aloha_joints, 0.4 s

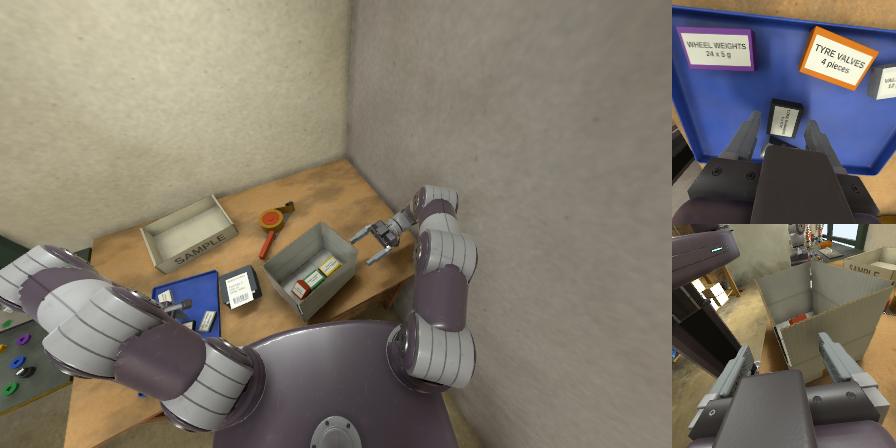R joints 20 67 22 63 -136 -94 22, 408 -152 167, -39 88 -28, 92 40 -4, 94. L joints 56 47 31 91 0 11 41, 265 487 46, 0 -1 -100, 99 11 -1, 64. Torso joints 791. Base. Camera 16 -9 868, 60 -8 -80, -13 -99 0
[0.973, 0.826, 0.539, 1.595, 0.004, 0.187, 0.708, 0.68, 0.352, 1.163, 0.392, 1.101, -2.381, -1.634, 0.385, 1.00, 0.791, 0.000, 0.000, 0.000]

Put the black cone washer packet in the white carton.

[0.973, 0.909, 0.551, 1.535, 0.006, 0.150, 0.706, 0.68, 0.352, 1.163, 0.392, 1.101, -2.382, -1.634, 0.385, 1.00, 0.791, 0.000, 0.000, 0.000]
